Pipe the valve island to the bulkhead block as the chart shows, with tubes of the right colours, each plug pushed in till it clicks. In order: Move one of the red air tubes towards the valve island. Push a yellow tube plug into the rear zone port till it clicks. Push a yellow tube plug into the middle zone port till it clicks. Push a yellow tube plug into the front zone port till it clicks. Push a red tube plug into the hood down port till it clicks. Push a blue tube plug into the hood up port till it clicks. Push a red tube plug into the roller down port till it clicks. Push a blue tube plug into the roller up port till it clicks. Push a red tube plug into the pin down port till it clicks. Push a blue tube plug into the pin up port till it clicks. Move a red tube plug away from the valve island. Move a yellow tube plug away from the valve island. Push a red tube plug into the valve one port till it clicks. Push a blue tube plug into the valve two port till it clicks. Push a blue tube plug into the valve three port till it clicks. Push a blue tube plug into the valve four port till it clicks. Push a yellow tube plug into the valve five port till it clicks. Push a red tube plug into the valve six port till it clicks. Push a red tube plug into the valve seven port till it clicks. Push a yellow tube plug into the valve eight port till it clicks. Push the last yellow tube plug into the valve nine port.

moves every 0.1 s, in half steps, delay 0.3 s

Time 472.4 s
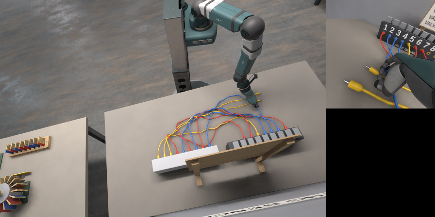C562 R599797390535593507518500402000t519538606i521554608m506544567e570661417

R499490503i502484490
R494480510t502515490i503485490m500501499
R488474520498498501500t501512493i502489493m500501499
R477476538497494504500t501509495i502491495
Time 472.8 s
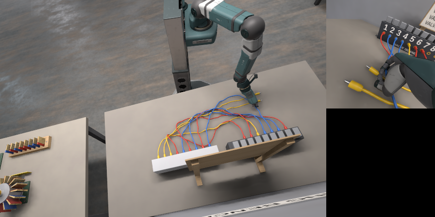C562 R599797390535593507519500402000t518539606i519554608m506544563e570660417

R464484559497494504500t501511494i502489494
R451488573496494505500t500510494i500490494
R439494579496492505500t500511494
R430498577497494506500t501513492i502488492
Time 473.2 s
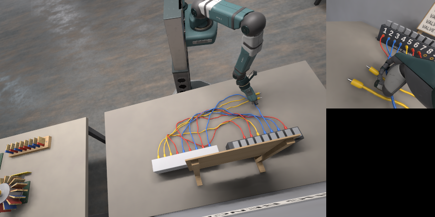C562 R596792395534594507521500402000t519539606i521554608m507546563e570656418

R425498571498498505500t501514491i501486491
R429498553503510501500t501516490i502485490
R435498531511524494500t502518489i504484489
R446496514516532491500t502516490i504485490
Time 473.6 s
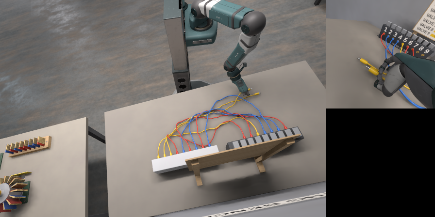C562 R584790410530595506525498403000t519538606i521554608m507546562e569656418

R453496505516532491500t501512493i502488493
R460496502515532490500t501508495i502492495
R462496501515532490500
R462496498513532491500
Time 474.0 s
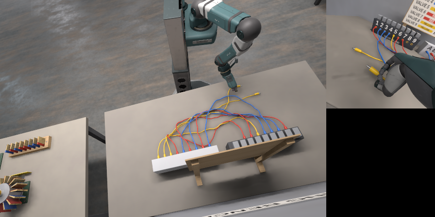C562 R570789419533594507511503401000t518539606i519554608m507546562e564659413

R463496495513534491500t500509495
R466496496513534491500
R468496495513532491500
R467496493513534491500
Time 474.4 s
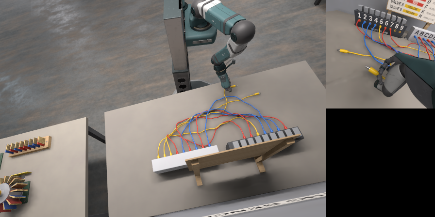C562 R562788419542590507488513402000t519538607i521554608m507546562e557659410

R467496493511534492500
R467496490511534492500
R471494489511534492500
R472494486511534492500
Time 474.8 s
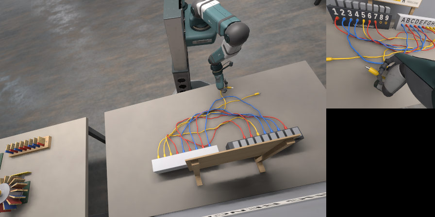C562 R556787418550586504466525409000t519538607i521554608m507546562e550657407

R471496484511534492500
R472496481511534492500
R473494480511534492500
R476494477511534492500
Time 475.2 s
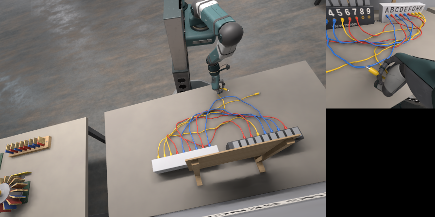C562 R550786415557582498447535423000t519538607i521554608m507546562e543654405

R476494472511534492500
R477494467511534492500
R480494463511532492500
R481492460511532492500
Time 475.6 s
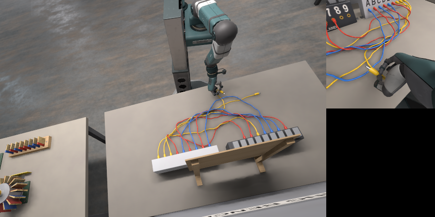C562 R545785411562578490433546442000t519538607i521554608m507546562e537650405

R483492457513534491500
R487492448513534491500
R493492438514532492500t500511494i500490494
R510494422512524493500t500512493i500488493
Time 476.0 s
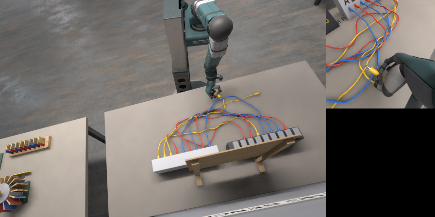C562 R541783403564575481425555464000t519538607i521554608m507546562e532644406

R528494409509516495500t501514492i501487492
R538496404505506497500t502516490i503486490
R543498404504498498500t502517489i503484489
R545500403t502518488
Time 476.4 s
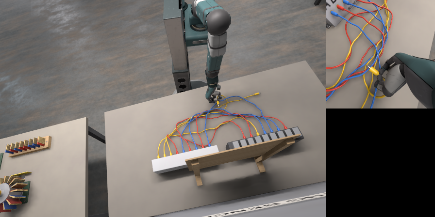C562 R540782389563573473423562488000t518538607i519554608m507546562e530638409

R543502404500496500500
R540506403500494500500
R537510405
R526512418
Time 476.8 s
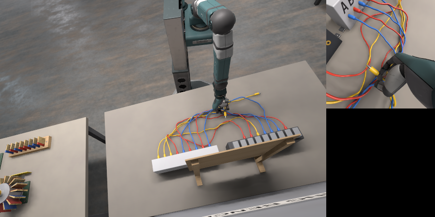C562 R549781368564573475424564491000t518538606i519553608m507546562e535640409

R516514437
R506508465
R500502488
Rt502516490i503485490
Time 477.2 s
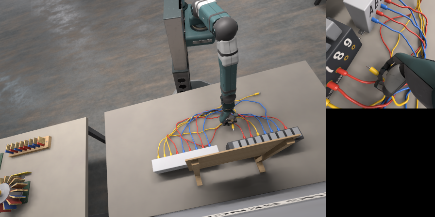C562 R557783349564573477424564489000t518539606i519553608m507546562e538648406

Rt501512493i502489493
Rt501509495i502492495
R501502497
R504502482t500509495i500492495
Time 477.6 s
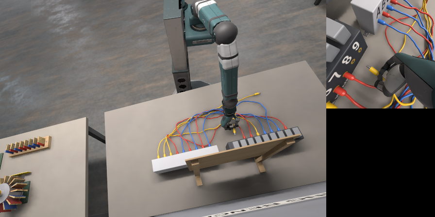C562 R558784344564573476424564489000t518538607i519553608m507546562e538651405

R506504469
R506504469
R504502477t501511494i501490494
R501500490t501513493i502489493
